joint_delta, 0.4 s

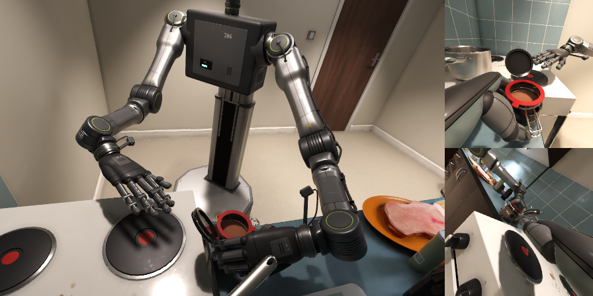R joints 57 -9 47 57 -66 -77, 769 180 928, 22 42 -88, 1 90 43, 34, tips 66 123 88, 31 168 119, 5 183 121, -21 169 121, -47 143 105. L joints 38 44 51 95 -84 -31, 710 438 933, -20 -62 -76, -88 46 -15, 81, tips 19 -8 148, 25 -108 149, 5 -106 149, -15 -103 145, -32 -101 131. Torso joints 753. Camera 1036 530 1431, -74 -36 -56, -51 85 12

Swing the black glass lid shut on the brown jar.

R522497465505501473499t500500500i500504495m500500500r500503495l499503496 L522491470489482476485t501484499i500512500m500503500r500500500l499496499
